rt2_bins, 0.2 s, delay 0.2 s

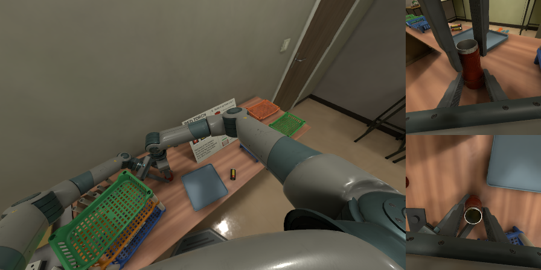R 512 88 80, 0 0 -100, -98 -19 0, 48. L 513 90 19, -35 -81 -47, -92 39 0, 48. Base. Camera 133 -18 776, 64 -17 -75, -25 -97 0

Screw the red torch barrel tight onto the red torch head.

0 128 128 129 128 128 205 160 128 128 128 128 128 128 179 128 128 128
